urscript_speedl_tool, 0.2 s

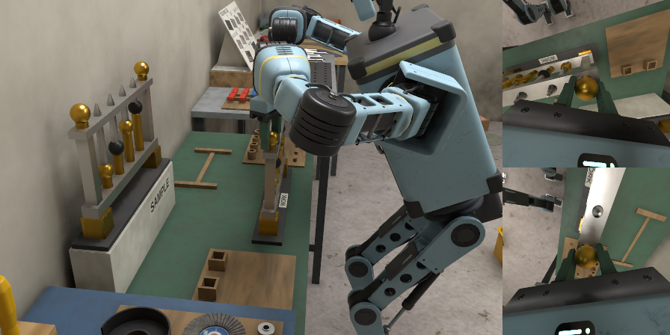R 97 453 1415, -1 100 1, -94 0 -34, 36. L 49 454 1080, 0 100 1, -58 1 -81, 37. Base. Camera 718, 0 44 90, 100 0 0

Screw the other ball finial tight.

speedl(in_tool([-0.004, 0.000, 0.001, 0.00, -0.01, 1.89]), a=5) # right
rq_move(255) # right
speedl(in_tool([0.000, 0.000, 0.000, 0.01, 0.01, 2.08]), a=5) # left
rq_move(254) # left
set_base([0.000, 0.000, 0.00])
